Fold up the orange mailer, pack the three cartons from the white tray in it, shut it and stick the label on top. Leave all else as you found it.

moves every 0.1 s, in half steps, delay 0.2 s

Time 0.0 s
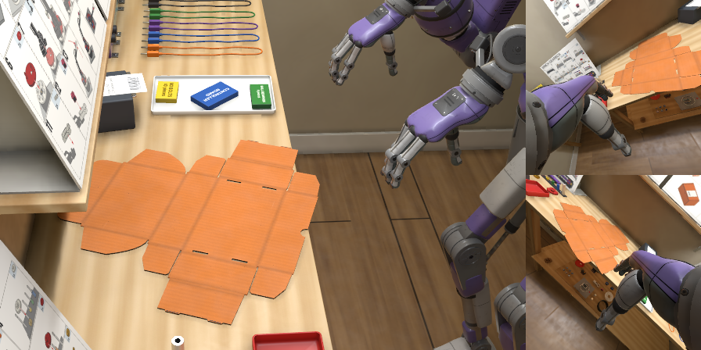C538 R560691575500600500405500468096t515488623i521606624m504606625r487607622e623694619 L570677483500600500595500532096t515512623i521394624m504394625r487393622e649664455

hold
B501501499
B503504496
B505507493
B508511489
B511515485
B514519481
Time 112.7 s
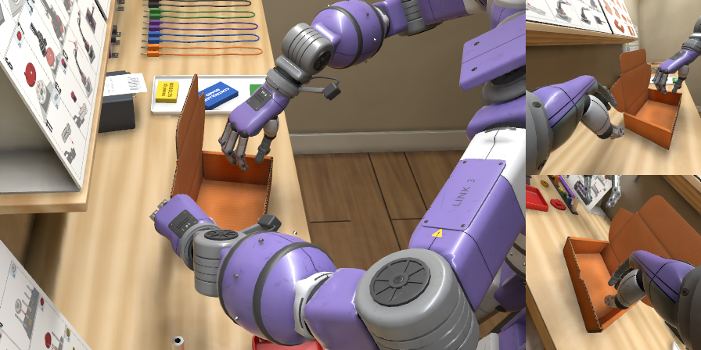C538 R504707522493600503416496446021t515529625i521564625m504565625r488566622e581661587 L484695462510581558572534440044t515482625i521424626m504424625r487423621e543635371

R493508482498536504500 L466500500516476476500e498522510
R490510482497536505500 L467500502516476476500e497522508
R490508482497536505500 L466500503516476476500e494522511
R491510484495536504500 L467504505516476476500e492518512
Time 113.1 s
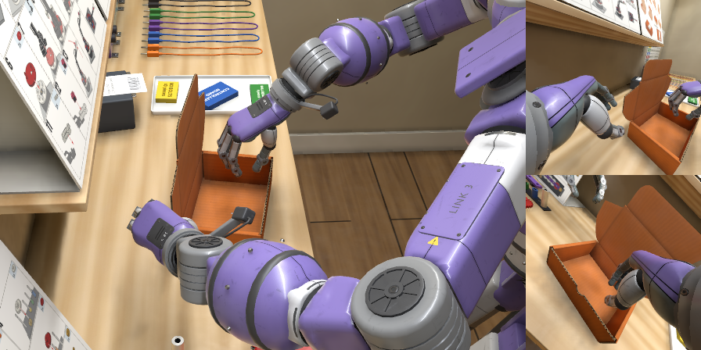C538 R502708518491600503405492471021t515529624i521565625m504565625r488566622e581668581 L476693463513571570587525458044t515482625i521424626m504424625r487423621e542640373

R488508484497536505500 L467502505516476476500e491514514
R490512482498536504500 L468506506517476474500e489512515
R490516485498534501500 L468506509516478476500e485508516
R481544493498522489500 L464506510511482482500
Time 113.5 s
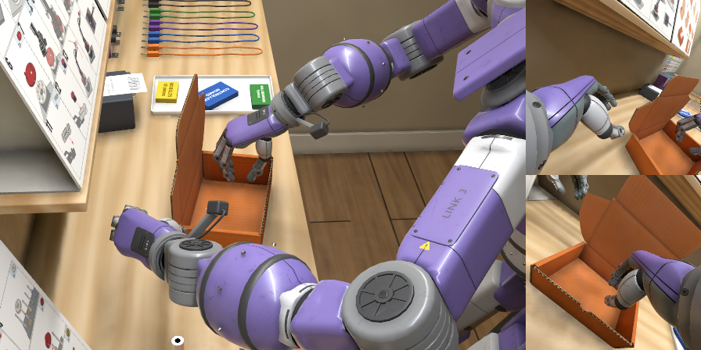C538 R500710515488599502401488498021t515529624i521565625m504565625r488566622e580676572 L469693464513559580596512476044t515482625i521424626m504424625r487423621e541644375

R473568500496508477500 L461508513506488489500
R480550501497500481500 L462506512505492493500
L474504510503496495500
R501502502 L488500505
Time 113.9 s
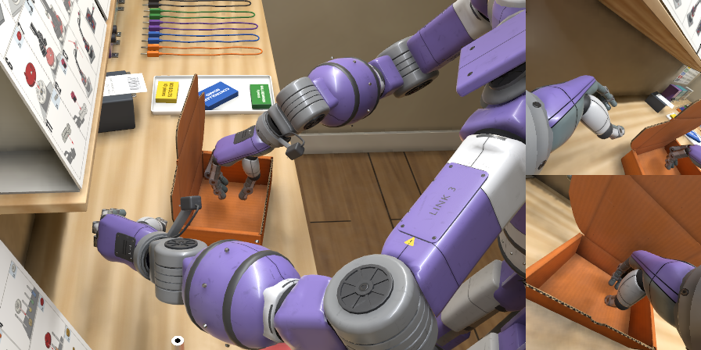C538 R496719514498600502401498511021t515529624i521565625m504565625r488566622e576680563 L461694467510551585599501488044t515482625i521424626m504424625r487423621e537646380

hold
L500502500
hold
hold
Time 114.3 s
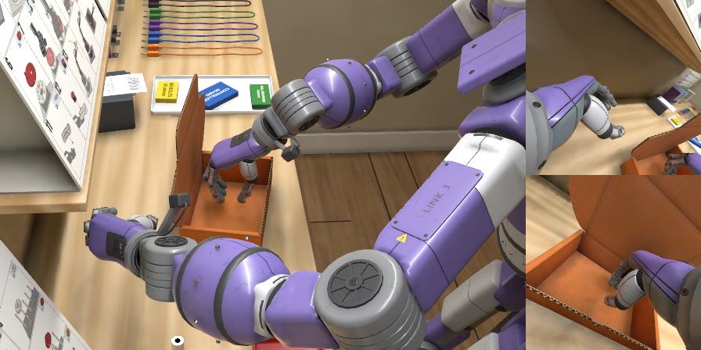C538 R496720514499600501401499511021t515529624i521565625m504565625r488566622e576680562 L459694468510550586599500489044t515482625i521424626m504424625r487423621e535647382

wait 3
L503500497
hold
hold
L502500499
hold
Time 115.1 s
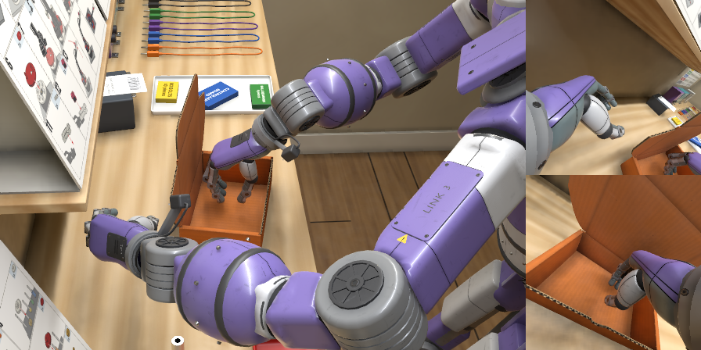C538 R496720514499600501401499511021t515529624i521565625m504565625r488566622e576680562 L459694467510550586599500489044t515482625i521424626m504424625r487423621e535647382

L500500500
R492516499498500491500
R480538499496500480500
R487544498496500477500 L502502517
R504538499498500483500 L506506540500498500500
R514528501 L509506556
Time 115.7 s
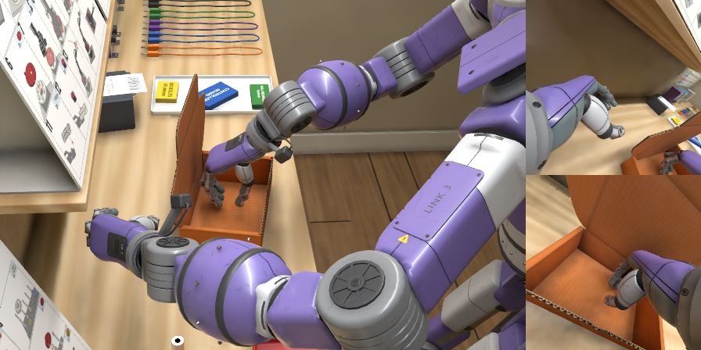C538 R494724514506600500401506511021t515529624i521565625m504565625r488566622e573679560 L459694467510550586599500489044t515482625i521424626m504424625r487423621e535646382

L511508559
Ri500502501m500501501 L523504533
L541502501
Ri500502502 L552500484
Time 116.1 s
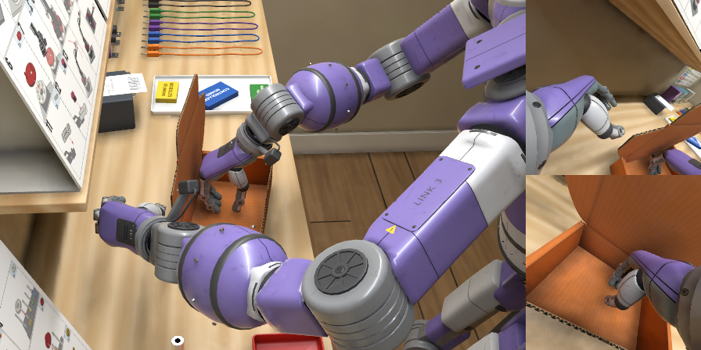C538 R493726513511599498401511511020t515529624i521564624m504564625r488566622e571679559 L461696477509550586599500490044t515483625i521424626m504424625r487423621e531646385

Ri500503502 L554498492
L549498508
Rm500502501 L544500520
Ri501504502 L538500531
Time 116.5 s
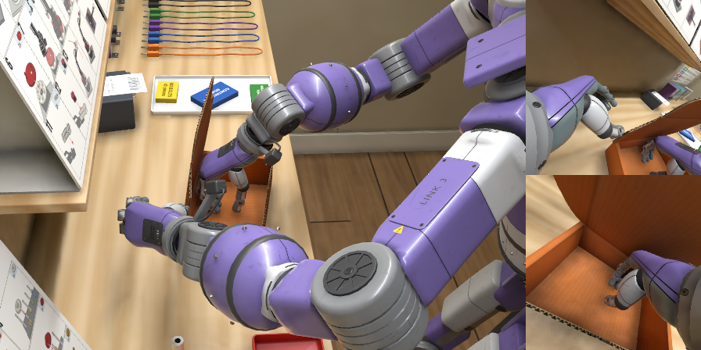C538 R494726513510599499401510511020t515529624i521563625m504564625r488566622e572679559 L471696476508550586600500490042t514481625i521424626m504424625r487423621e534643381

L530500540t502503500i500501499m500501500r500502500
Ri501505502 L518498545t503504500
Rm500503501 L505500546t504503501i500502500r500501500
Ri501506502 L497500542t502501500i500500501r500503500
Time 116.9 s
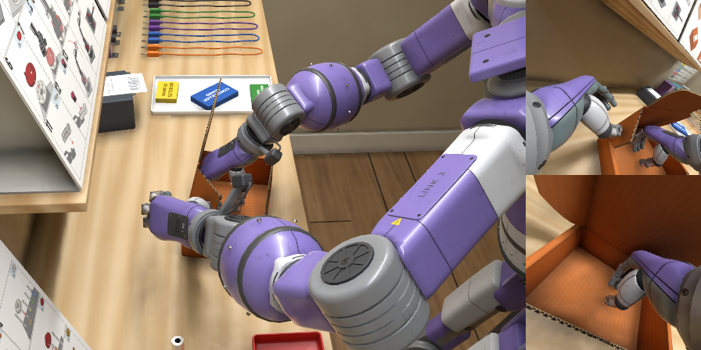C538 R494726513510599498401510511020t515529624i521563625m504564625r488566622e572679559 L479696481508550586600500490039t512478624i521425626m504424625r487423621e532639381

L494500539t501493500i500503500m500501500r500505500
Ri501506502 L493500535t501486498i500506499m500503500
L492500531t502486497i500507498m500504499r500503500
Ri501507502 L491500523t501497500i500501500m500501500
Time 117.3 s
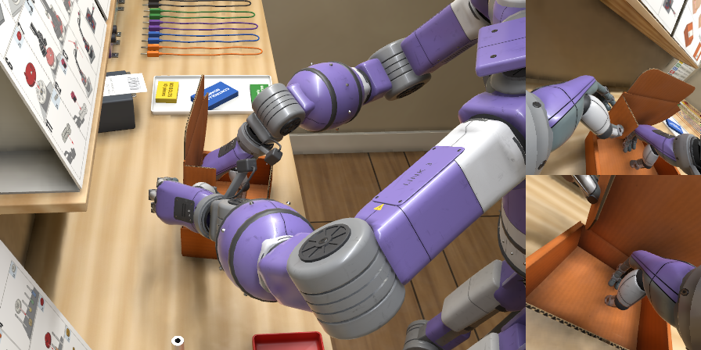C538 R494726513510599498401510511020t515529624i521563625m504564625r488566622e572679559 L480696490509550586599500490038t514479624i521426626m504425625r487427621e527639386

L492500518t501500501i500501500m500502500r500504500
L491500511
L492500509t501498500i500502500m500503500r500503500
Ri501508502 L492500507i500502500r500502500
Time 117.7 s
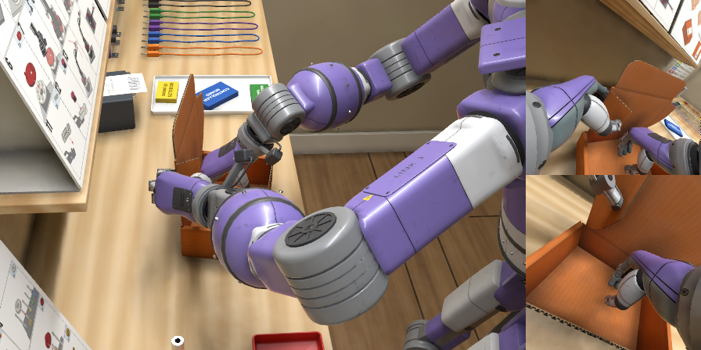C538 R494726513510599498401510511020t515529624i521563625m504565625r488566622e572679559 L479696495509550586599500490026t515470623i521431625m504428625r487431621e524639390

L491502505t501497499i500502500m500502500r500502500
Li500502500m500502500r500502500
Ri500508502 Lt501497500
Rm499502501 Lt501497500i500502500r500501500
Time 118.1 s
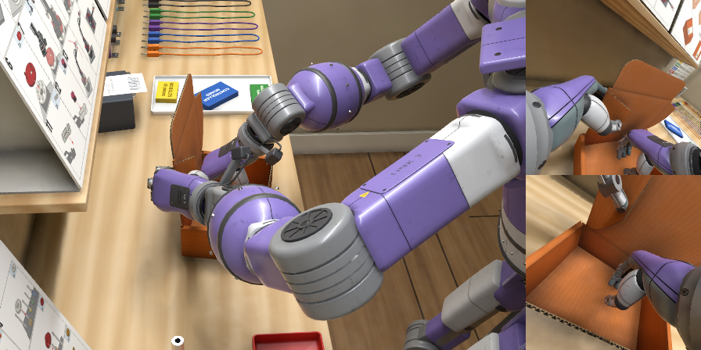C538 R494726513510599498401510511021t515529624i521564625m504565625r488566622e572679559 L477696496509550586599500490023t515470623i521433625m504431625r487434621e523639391

Lt501495500i500502500m500502500r500501500
Ri501509502 Lt501494499i500503500m500503500r500502500
Lt501492498i500504499m500503499
Lt501492498i500505499m500503499r500503500
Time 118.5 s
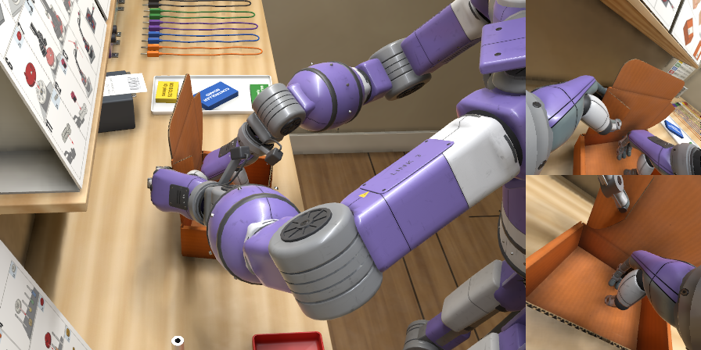C538 R494726513510599498401510511021t515529624i521564625m504565625r488566622e572679559 L477696496509550586599500490019t515468623i521435625m504433625r487436621e523639392

Rm500502501 L498500501t501495499i500504499m500502500
Lt500497499
L500500497t500497499m500501500r500501500
Ri501509502 L501500492m500501500r500501500
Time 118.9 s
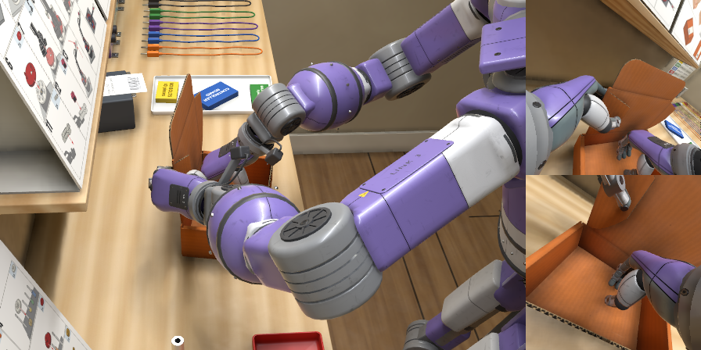C538 R494726513510599498401510511021t515529624i521564625m504565625r488566622e572679559 L477696496509550586599500490011t516463623i521438624m504436624r487439621e523639392

Ri501510502m500501501 L501502483t500499500i500501500
L500502476t500501500i500499500m500499500r500499500
L499502469t500501500m500498500
L498502462t500499500i500501500m500499500r500501500
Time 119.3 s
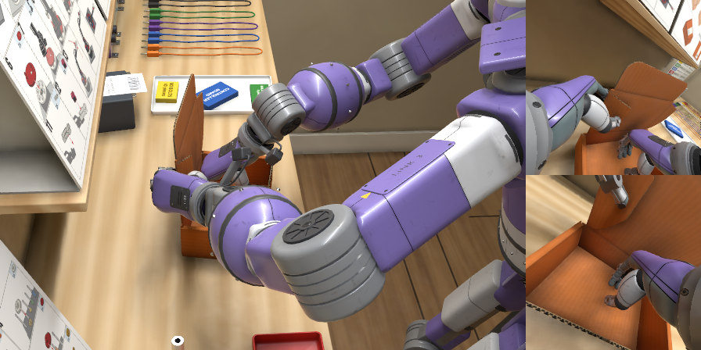C538 R494726513510599498401510511021t515529624i521564625m504565625r488566622e572679559 L478696495509550586599500490011t515463623i521438624m504437624r487439622e524639390

L494500444t500499500i500501500m500499500r500500499
L490502424t500501500i500499500m500498500r500498500
L489502438t500504500i500496500m500496500r500495500
L495502470t500508500r500493500
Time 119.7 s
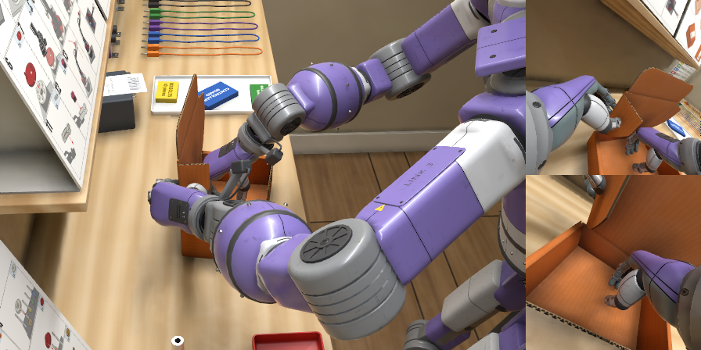C538 R494726513510599498401510511021t515529624i521564625m504565625r488566622e572679559 L478696486509550586599500490014t515465623i521437625m504436624r487439621e529639384

Ri501510503 L497500497t500508501i500496501m500497501r500494500
Lt500506501
Ri501511503m501501501 Lt500504501
Li500499500
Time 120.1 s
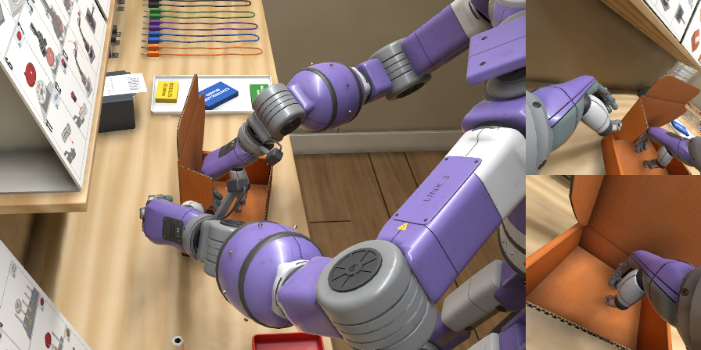C538 R494726513510599499401510511021t515529624i521564625m504565625r488566622e572679559 L477696478509550586599500490024t515472623i521433625m504432625r487432621e534640379

L496502501
hold
Ri501512502 L496502501
Rm499500500
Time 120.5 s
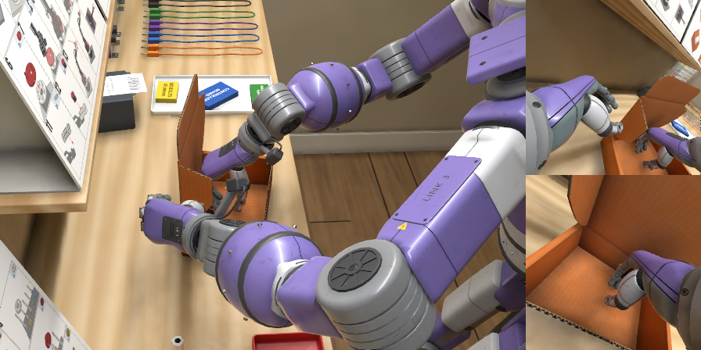C538 R494726513510599498401510511021t515529624i521564626m505565626r488566622e572679559 L476696478509550586599500490030t515475624i521431626m504431625r487430621e534641379

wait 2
R507522502i501512502 L500502482500508500500t500498500i500502500m500501500r500502500
R503514500502500496500 L503502460500518500500t500494499i500504499m500502499
R497506500503500500500i501512501 L504506444499520498500t500499500i500502500m500501500e553542478
R503488500502500509500 L512504453496522501500t500495499i500503499m500502499r500502500
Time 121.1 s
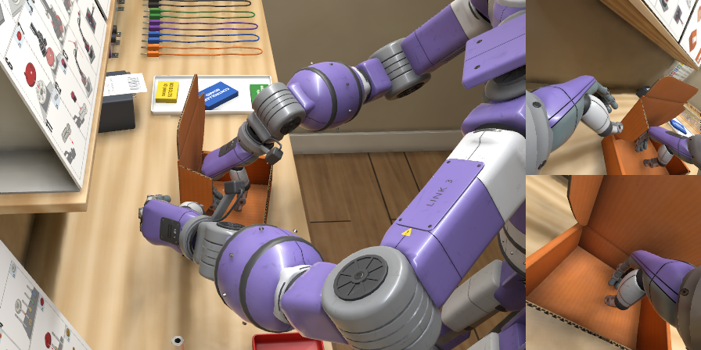C538 R494726513511599498401511511021t515529624i521564626m504565626r488566622e572679559 L477696476512550586599500486028t515475624i521432626m504432625r487431621e536642379

R517462498504498523500 L522498473491522505500t500500501i500501500m500501500
R530436498503498531500i500497500e536500532 L531498487487522506500t500496500i500502500
R539418496503500531500i499490499e535498534 L536500490485522507500t501490498i499505499m500503500
R537428500501500523500t500493500i499497499m500506500r500506500 L534504494485516505500t500500499i500499500m500499500r500501500
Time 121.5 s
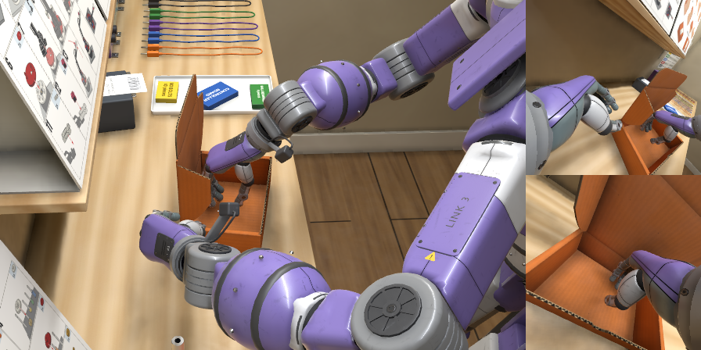C538 R495720513499600501400499510027t515529624i522576627m504565626r488566622e574680561 L480696467524555580596501470022t515471624i521435625m504433625r487434621e544647375

R535458507501500510500t500489500i499505499m500511500r500511500 L530506498485506505500t500503501i500499501m500501501
R533480516 L527506503485498505500i500498501
R533486516 L527504506487496503500t500503501
R533486516 L528504505487496503500m500501500
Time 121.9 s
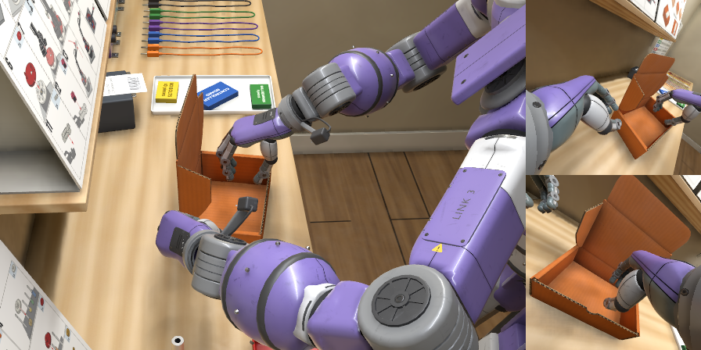C538 R502707514485599501402485510037t515521625i521573626m504573626r488573622e581680567 L487697466528564571593501462020t515470624i521435625m504434625r487434621e544642372

R529488518 L529504506488496505500
R523490523499500498500 L529504506488496505500
R518492530497500500500 L529504506488496505500
R516492531497500500500 L527504506487494506500
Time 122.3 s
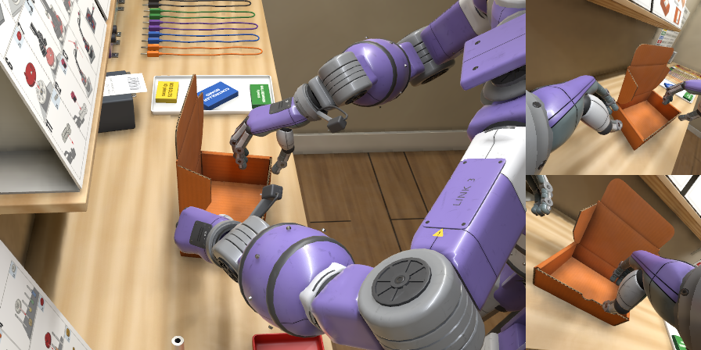C538 R509704518486599501402486510043t515518624i521576626m504576626r488576622e586679572 L493698467524571566594501465021t515471625i521435625m504435626r487435621e544635370

R513490531497500500500 L525504505487494506500
R513492531494500500500e522476534 L525504505487494503500
R512492548486498499500 L537506515480492507500
R511492565473498500500 L552510532472488511500
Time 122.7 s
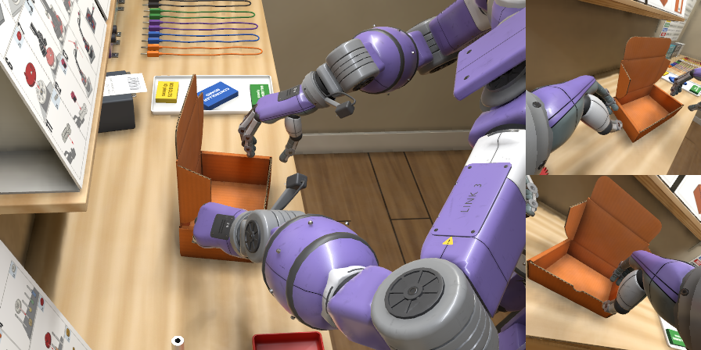C538 R512702524486599499402486510043t515518624i521576626m504576626r488576622e591676578 L499699467518578560595502469021t515471625i521435625m504435626r487435621e547636369

R510492576465498499500 L546510550466486513500
R509492580463498497500 L532508565465486515500
R503490580463496497500 L518508572465486515500
R499490578462498499500 L510508576466486513500
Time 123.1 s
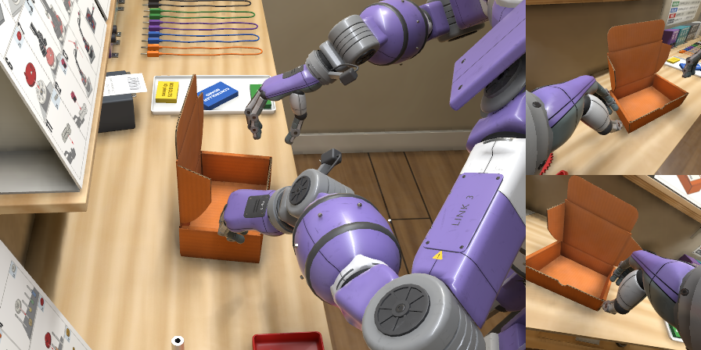C538 R515700537487597480401489511043t515518624i521576626m504576626r488577622e602665590 L507701474507589544597504477021t515471625i521435625m504435626r487435621e546645372

R484488573463498500500 L506508577464486513500
R468488567463498500500 L503510580464488513500e447566649
R451488553465498499500 L496514578465488512500e454544648
R436490539465500499500 L486518576465488512500
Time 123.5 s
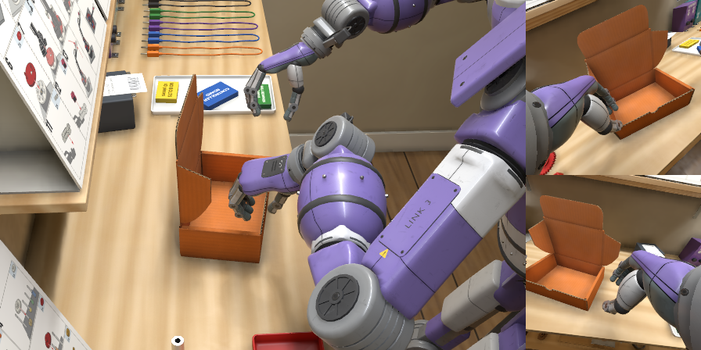C538 R513698551488588455401493511043t515518624i521576626m504576626r488577622e611649600 L509702489494598521599509486021t515471625i521435625m504435626r487435621e535665395

R430492526463498500500 L461526571475492508500
R432492519463498500500 L436536564
R430492514463498500500 L438558541499500490500e492496536
R428494512465498499500 L453576517500502476500
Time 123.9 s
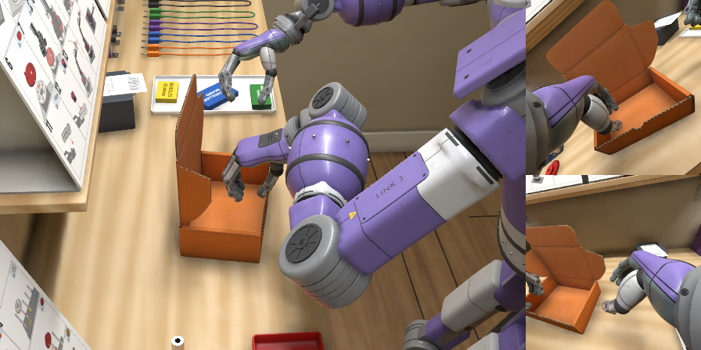C538 R500695559489573433401496511043t515518624i521576626m504576626r488577622e604651599 L503707504486599501599514491021t515471625i521435625m504435626r487435621e528671424

R424498510467498499500 L464580505499502469500
R422502507473500500500 L472574501498500467500
R423504500484500500500 L489556499499500474500
R431506497494500500500 L506540498500500484500
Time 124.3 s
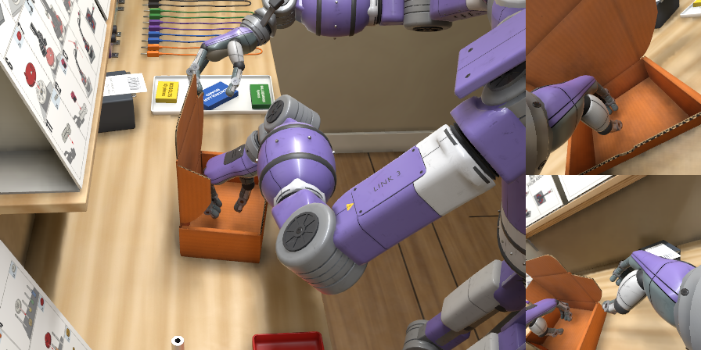C538 R484693561491554416401499510043t515518624i521576626m504576626r488577622e588661590 L494722508504600499599496491021t515471625i521435625m504435626r487435621e527671430

R445506495 L515528495
R458508494 L515528495498502494500
R475504498 L515528495i501498501
Lm500499501
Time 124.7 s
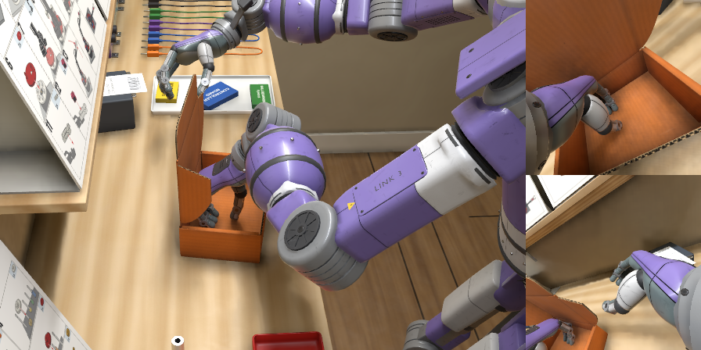C538 R471694560492549414400500509043t515518624i521576626m504576626r488577622e570661580 L493726508511599500599489491020t515471625i521436625m504436625r487435621e528672431

R497500503 Lm500498501
Li501497502
hold
hold
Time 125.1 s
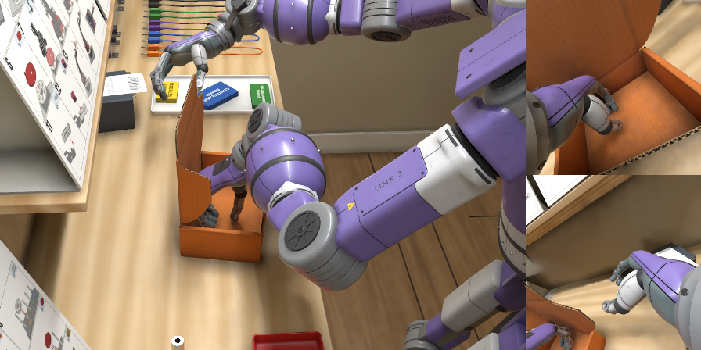C538 R469694559491550414400500510043t515518624i521576626m504576626r488577622e567660578 L493726508511599499599489491020t515471625i521436625m504436625r487435621e528672431

hold
hold
R497500503 Li501497502m500498501
hold
R497498503 Li501496502
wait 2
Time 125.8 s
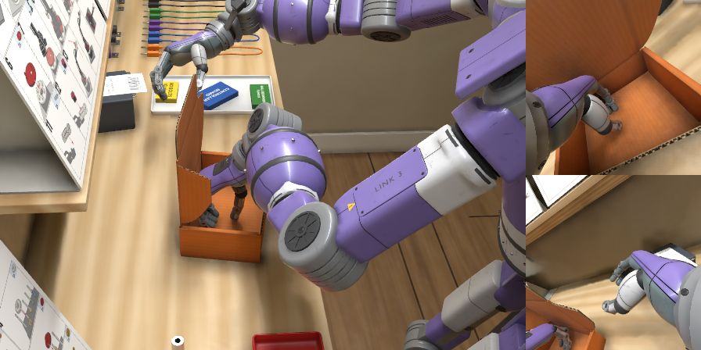C538 R469694560491550414401500510043t515518624i521576626m504576626r488577622e566660578 L493726508511599500599489491021t515471625i521436625m504435625r487435621e528672431

hold
R496504477 Li501495501
R495506451
R494510439e511514498
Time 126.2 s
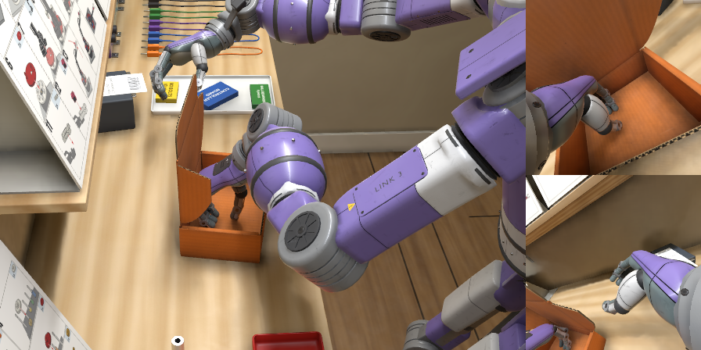C538 R468694560491550414401500510043t515518624i521576626m504576626r488577622e566660578 L493726508511599500599489491021t515471625i521436626m504435625r487435621e528672431

R500508445
R522504473
R546502498
R555500505 Li501495502m500499501
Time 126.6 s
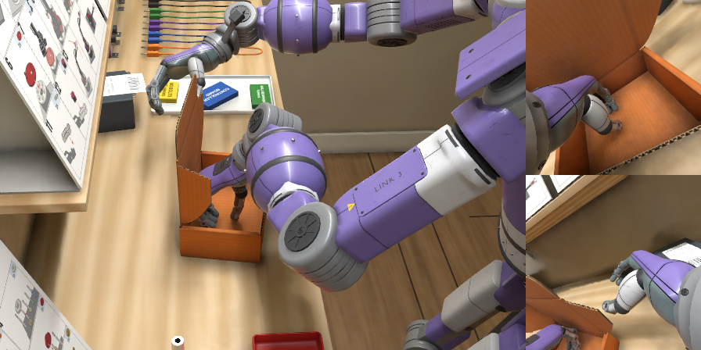C538 R469695547491550414400500510043t515518624i521576626m504576626r488577622e569663578 L493726508511599500599489491021t515471625i521436625m504435625r487435621e528672431

R551502495t500499500
R544502483
R537500473 Li501494502
R528500462t502496501
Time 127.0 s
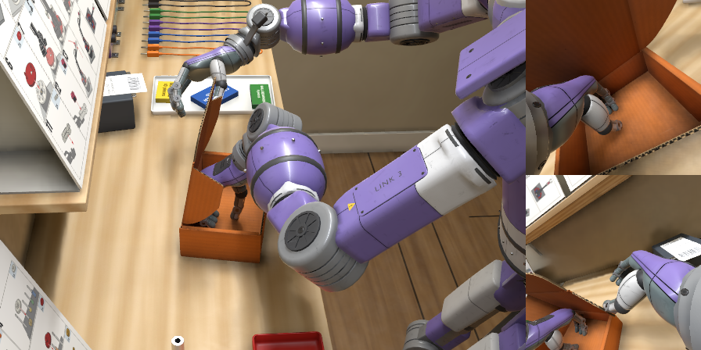C538 R480696547491550414401500510041t514520624i521576626m504576626r488577622e580665584 L493726508511599500599489491021t515471625i521436625m504435625r487435621e528672431

R517500456t503496501i500499500m500499500r500499500
R505502454t504495501
R494502457t503499501i500497500m500496500r500497500 Li501493502
R490502461t502503500m500498500r500497500
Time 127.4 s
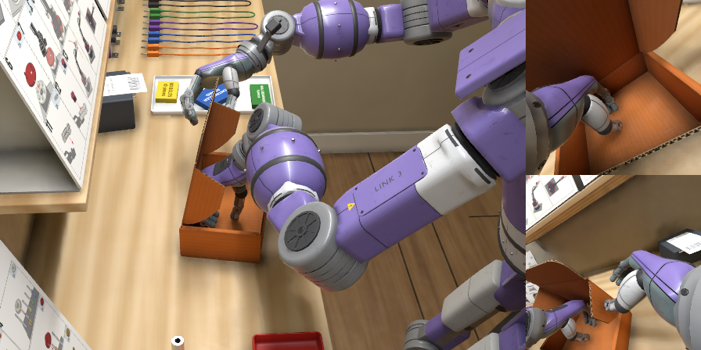C538 R485695540491550414401500510040t513521624i521575626m504576626r488576622e587666586 L493726508511599499599489491021t515471625i521436625m504435625r487435621e528672431

R488502465t501510498i500495499m500497499r500495500
R486500472t502517496i500492498m500496498r500496500
R485500476500500500500t501512498i500494499r500495500
R486502481t501502500i500499500m500499500r500496500
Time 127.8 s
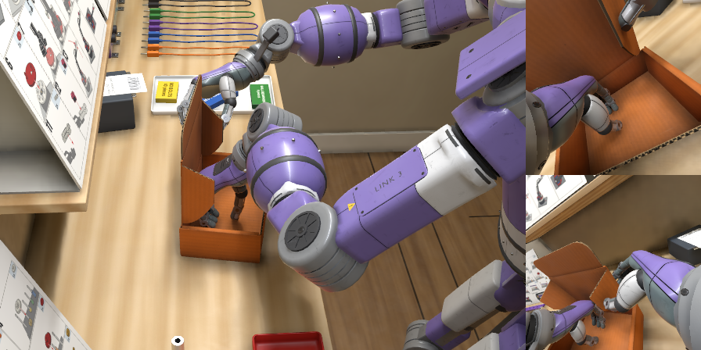C538 R483695532491550414400500510031t515526623i521571625m504572625r488572622e585667584 L493726508511599499599489491021t515471625i521436625m504435625r487435621e528672431

R488502486i500500501m500499500r500496500e487496498
R491502492t501499501i500499501m500499501r500497500 Li501493502m499500500
R492502497i500499500
R492502497t501503500i500498499m500498500r500498500
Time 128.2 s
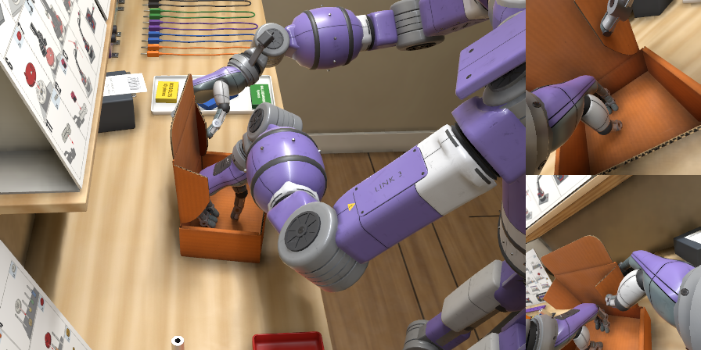C538 R481695528492550414400500510024t515530623i521568625m504570624r488567622e582667583 L493726508511599500599489491021t515471625i521436625m504435625r487435621e528672431

Rt501503500i500498500m500497500r500498500 Li501492502
R496502498i500498500r500498500
Rt501503500 Lm501500501
Rt501504499i500498499m500498499r500498500
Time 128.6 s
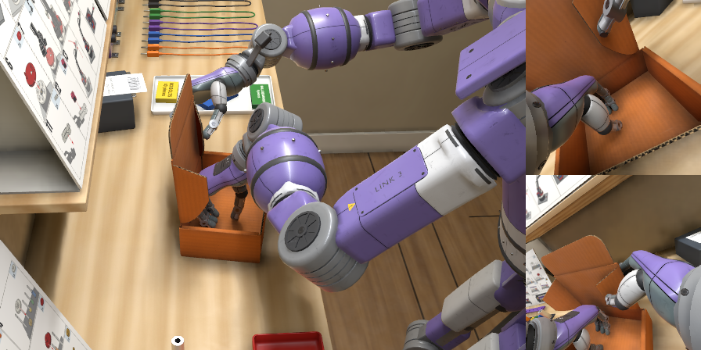C538 R480695528491550414400500510020t515532623i521565625m504567625r488564622e581667582 L493726508511599500599489491021t515471625i521436625m503435625r487435621e528672431

Rt501505499i500497500r500498500 Lm501500500
Rt501506499i500497500m500498500
Rt501507498i500496499m500498500
Rt501505499i500497499r500498500
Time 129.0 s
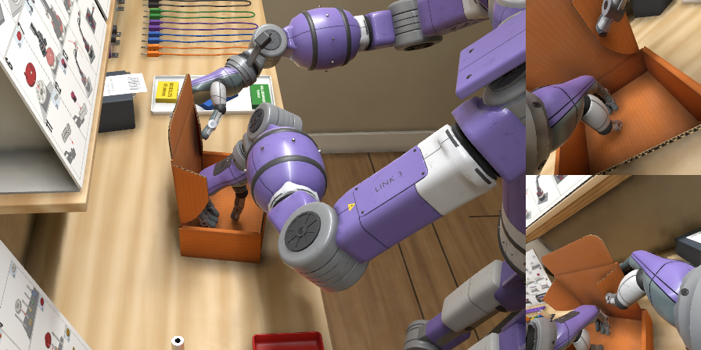C538 R480695528491550414400500510015t515534623i521563625m504565624r488562622e581667582 L493726508511599500599489491021t515471625i521436625m504436625r487435621e528672431

R500502503i500496499m500498500
R501502507
R502500511t500504499
R504500520t500503499i500498500m500499500r500498500
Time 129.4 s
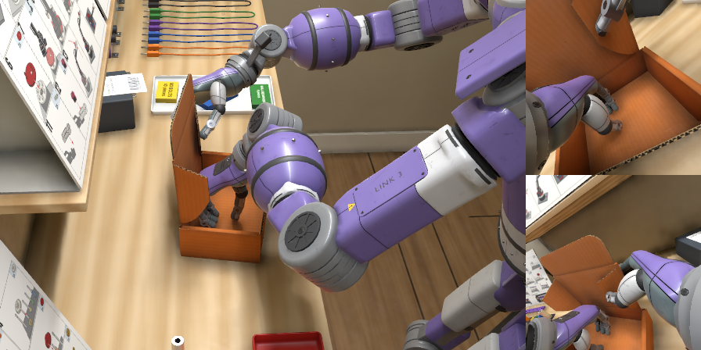C538 R480696528491550414400500510011t516536623i521562624m504563624r488561622e581667582 L493726508511599500599489491021t515471625i521436625m504435625r487435621e528672431

R504502526t500502500 L510528496
R506502534t500501500i500499500r500499500 L504516499497502497500
R507502544t500499500i500500499m500501500r500500499 L500502500498500501500
R505502564i500501500r500501499 L504480499499500508500e495494494
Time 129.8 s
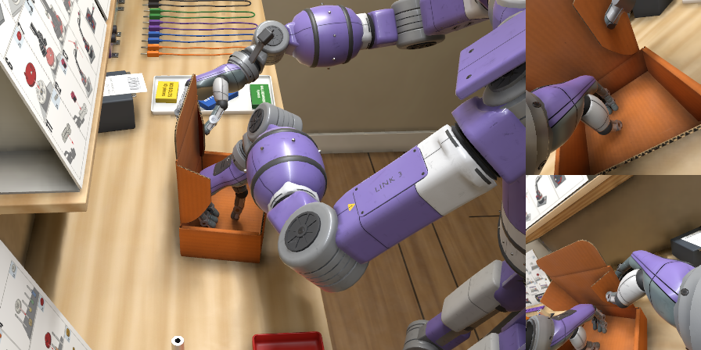C538 R481695531491550414400500510011t516536623i521562625m504562625r487561622e582667583 L493726508511599500599489491021t515471625i521435625m504435625r487435621e528672431

R505500575t500498500i500502500m500502500r500503500 L511462498501500513500i500493501e494490490
R502500551t500494500i500505500m500505500r500507500 L511468498501500510500i499503499
R502502517t500491501i500506501m500506501r500509500 Li499506498
Rt500492501 Li500507499
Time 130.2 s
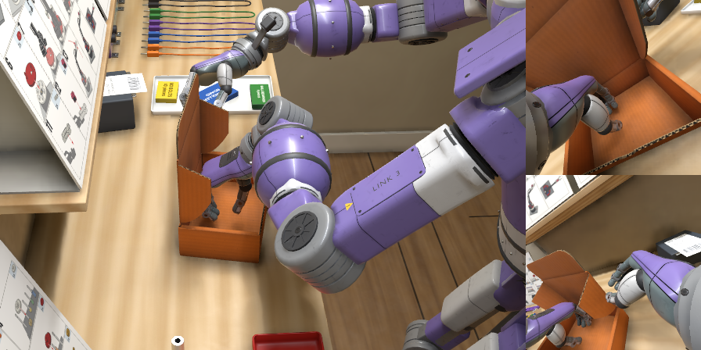C538 R482695545491550414401500510014t515535623i521563625m504564625r487562622e585666585 L494720508504600500600496491025t515471625i522428627m504435625r487435621e527671430

Rt500494501r500503500 L500502500
Ri500501500
hold
R502504499i500501500
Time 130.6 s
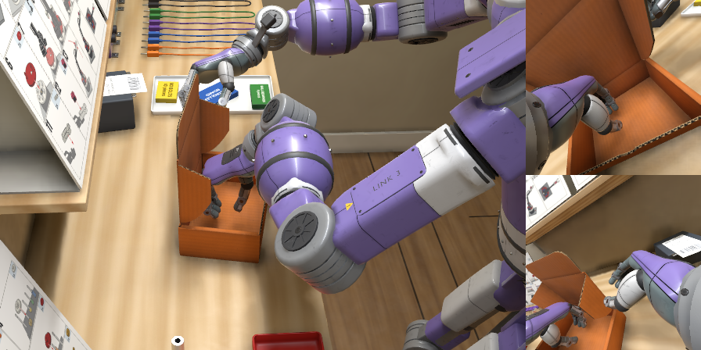C538 R483695546491550414400500510028t515526624i521568626m504569625r487570622e585665585 L494720507503600500600497491021t515471625i521435626m504435625r487435621e527671429

L503502500
R502504499
hold
hold
hold
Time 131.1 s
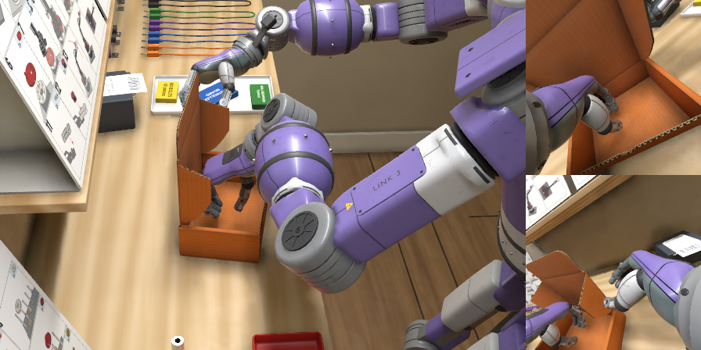C538 R483696546491550414400500510030t515525624i521569626m504569625r487570622e585665585 L495720507503600500600497491021t515471625i521436626m504435625r487435621e527671430

L516462512
L534426521
L560424511500504500500
L580444489500506500500e499498493
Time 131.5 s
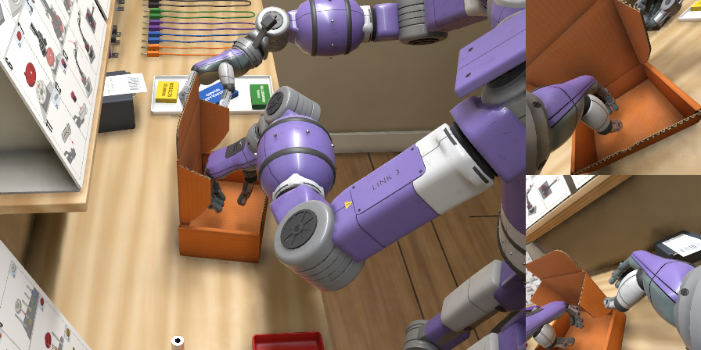C538 R483696545491550414400500510030t515525624i521569626m504569625r487570622e585666585 L497714509503600500600497491021t515471625i521436626m504435625r487435621e527671430

L581460459498512501500
L565466438498516501500
L528466420500520500500
L489462411500520500500
